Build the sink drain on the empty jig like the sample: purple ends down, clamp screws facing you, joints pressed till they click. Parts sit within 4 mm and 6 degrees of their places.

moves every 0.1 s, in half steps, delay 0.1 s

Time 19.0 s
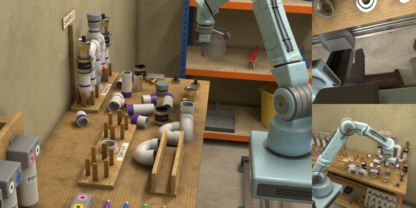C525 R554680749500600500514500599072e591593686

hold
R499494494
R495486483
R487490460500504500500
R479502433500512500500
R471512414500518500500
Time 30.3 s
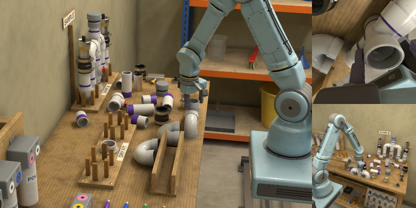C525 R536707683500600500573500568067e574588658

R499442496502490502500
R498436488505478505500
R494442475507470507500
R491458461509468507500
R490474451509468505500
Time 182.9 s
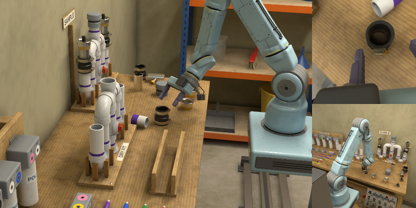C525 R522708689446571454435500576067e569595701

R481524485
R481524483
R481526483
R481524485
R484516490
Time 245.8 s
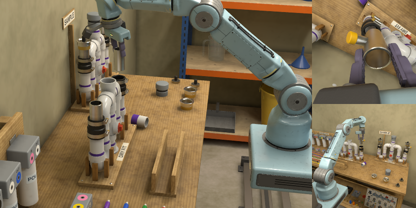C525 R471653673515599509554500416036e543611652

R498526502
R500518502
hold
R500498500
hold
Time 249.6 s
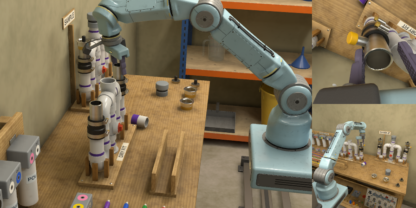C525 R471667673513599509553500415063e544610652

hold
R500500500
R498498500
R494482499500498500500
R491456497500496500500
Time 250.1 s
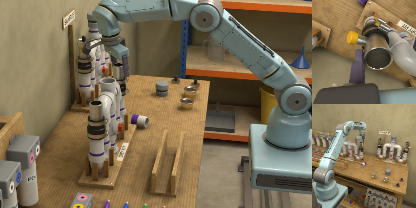C525 R470665673513599509553500415072e543611652

R510450500500490502500
R546472509502480502500
R574496516502474502500
R582516519502470502500
R583530525504468501500
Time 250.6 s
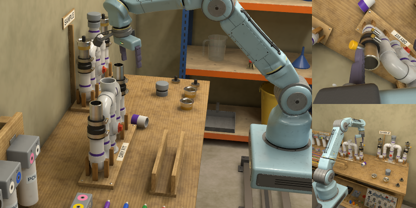C525 R483661676510599513568503427072e557597652

R582538529504468499500
R581542533504466499500
R577546536504466499500
R573548538506466499500
R568550541506466497500
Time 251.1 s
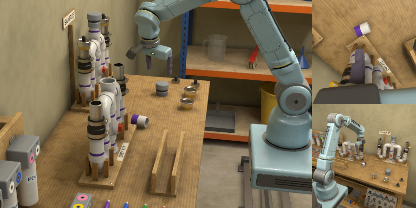C525 R505673685504598519588506453072e573587654

R564548544506466497500
R562550546506466497500
R562552546506466497500
R560556547508466497500
R559558551508466497500
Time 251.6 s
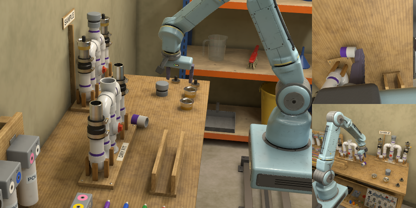C525 R522687697499597526599505485072e578584659

R556560554508466497500
R548562559508466497500
R531568564509468494500
R511568565509472494500
R495564556506478497500
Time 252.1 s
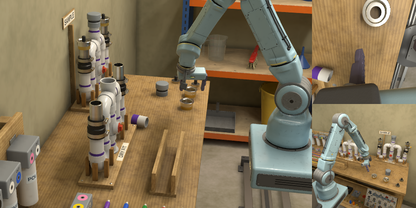C525 R533705714494595532599501516072e571590668

R487556545504486499500
R488544528504492499500
R492530515
R497514507
hold
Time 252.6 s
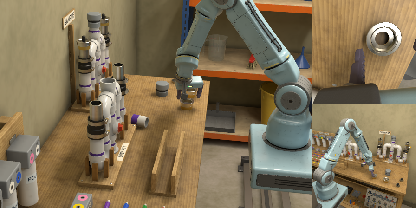C525 R531715721492594533597500523072e561597673

hold
hold
R499512504
R500524510
R498528511
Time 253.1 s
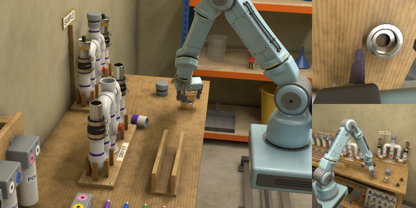C525 R530718722492594533597500523072e559599674

R499522508
R503516508
R505512507
R505506503
hold
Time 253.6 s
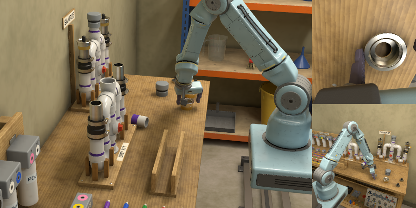C525 R531722724492594533597500523072e556602675

hold
R500500500498500500471
hold
hold
hold
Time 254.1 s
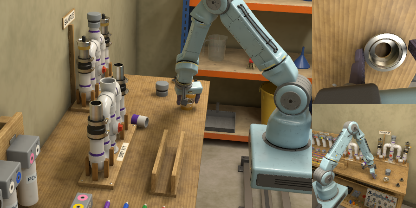C525 R531722724492594533597500523059e557602676

hold
hold
hold
hold
R500482500502500500500
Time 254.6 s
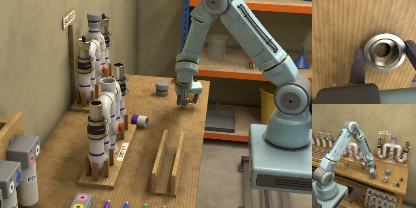C525 R531722724492594533597500523058e557602676

R500450500502498500500
R501428482504492497500e558448484
R506428450505484495500e558446456
R508436424507478495500
R509448409505476495500
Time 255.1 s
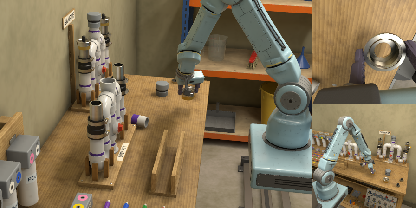C525 R532706714491593536594496533058e570590666

R505456406505476493500
R494458406505476493500
R484458405505474493500
R476458403505472491500
R470460406503470491500
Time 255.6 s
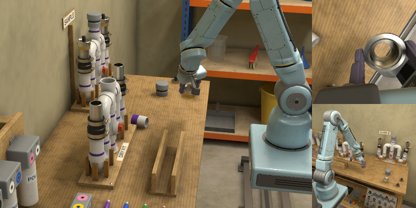C525 R530694688488592538583488555058e582582651

R466460408501470494500
R464460409501470494500
R462458407501468492500
R461460409501468492500
R459460410499468494500
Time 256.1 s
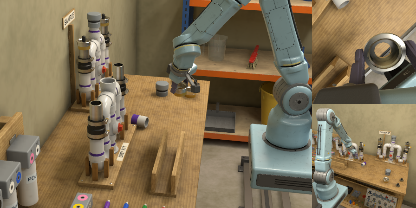C525 R520682663484592534562482576058e587580645

R458460408497466494500
R457460410497466494500
R455460410495466497500
R455462410495466497500
R455460410493466497500
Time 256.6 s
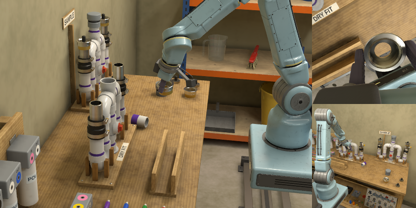C525 R508671638479594525534483593058e586581641

R451462411493466497500
R449462411494466499500
R449462413492466499500
R447460415490466502500
R442462418490468502500
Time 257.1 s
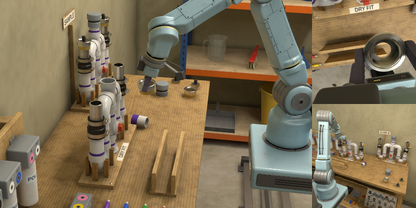C525 R494661614474596511502489599058e578584637

R438462417490468504500
R434464422490470504500
R429466425489470506500
R421472428489470506500
R427482437491476506500
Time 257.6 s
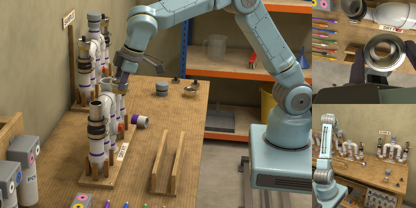C525 R475651592470595494472498596058e562595632

R436494446493482505500
R453508459495488505500
R472520476
R488520490
hold
